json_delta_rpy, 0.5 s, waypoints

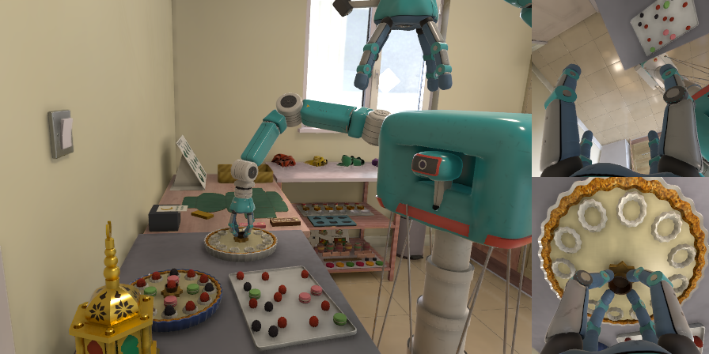R 443 -474 816, 4 0 -100, -25 97 -1, 30, tips 0 -21 124, 20 0 123, 0 22 124, -22 0 124. L 523 220 1296, 0 0 -100, 0 -100 0, 126, tips 0 73 123, 73 0 123, 0 -73 123, -73 0 123. Base. Camera 952 605 1272, -47 -85 -21, -88 48 2

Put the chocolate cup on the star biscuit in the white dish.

{"right": {"position": {"x": -0.3, "y": 0.0, "z": 9.9}, "grip": 0.33, "thumb": {"thumb_x": 0.0, "thumb_y": -7.0, "thumb_z": 0.2}, "index": {"index_x": 6.7, "index_y": 0.0, "index_z": 0.2}, "middle": {"middle_x": 0.0, "middle_y": 6.8, "middle_z": 0.1}, "ring": {"ring_x": -6.2, "ring_y": 0.0, "ring_z": 0.3}}, "left": {"position": {"x": 0.0, "y": 0.1, "z": 0.0}}}
